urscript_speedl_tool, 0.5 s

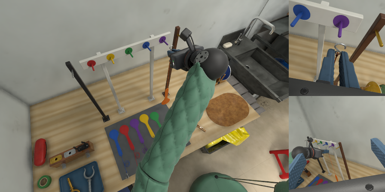R 582 140 386, -91 7 40, 40 3 92, 110. L 98 409 442, -36 50 79, 91 0 42, 10. Camera 902, -3 86 51, 100 3 0

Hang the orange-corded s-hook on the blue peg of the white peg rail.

speedl(in_tool([0.000, 0.000, 0.000, 0.00, 0.00, 0.00]), a=5) # right
rq_move(0) # right
speedl(in_tool([0.006, -0.124, 0.008, 0.00, 0.00, 0.00]), a=5) # left
rq_move(255) # left
